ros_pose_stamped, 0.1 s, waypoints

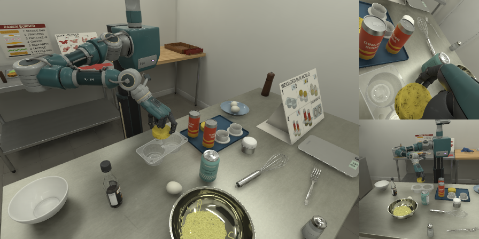R 465 -243 141, 0 -1 -100, 91 41 0, 66, tips 15 7 125, 24 88 125, 6 89 125, -10 42 56, -22 41 51. Base. Camera 887 -652 568, -52 65 -55, 77 64 3
pose: {position: {x: 0.4653, y: -0.2432, z: 0.1413}, orientation: {x: 0.542, y: 0.841, z: -0.003, w: 0.000}}
gripper: {position: 0.0659}
thumb: {thumb_x: 0.0152, thumb_y: 0.0074, thumb_z: 0.1245}
index: {index_x: 0.0242, index_y: 0.0877, index_z: 0.1254}
middle: {middle_x: 0.0064, middle_y: 0.0890, middle_z: 0.1251}
ring: {ring_x: -0.0100, ring_y: 0.0421, ring_z: 0.0562}
little: {little_x: -0.0217, little_y: 0.0413, little_z: 0.0511}
base: {forward: 0.0000, left: 0.0000, turn_left: 0.000}

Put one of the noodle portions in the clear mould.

pose: {position: {x: 0.4578, y: -0.2826, z: 0.0976}, orientation: {x: 0.542, y: 0.840, z: 0.001, w: 0.001}}
gripper: {position: 0.0523}
thumb: {thumb_x: 0.0161, thumb_y: 0.0237, thumb_z: 0.1234}
index: {index_x: 0.0228, index_y: 0.0794, index_z: 0.1253}
middle: {middle_x: 0.0062, middle_y: 0.0797, middle_z: 0.1240}
ring: {ring_x: -0.0104, ring_y: 0.0417, ring_z: 0.0567}
little: {little_x: -0.0211, little_y: 0.0405, little_z: 0.0518}
base: {forward: -0.0002, left: 0.0000, turn_left: -0.001}
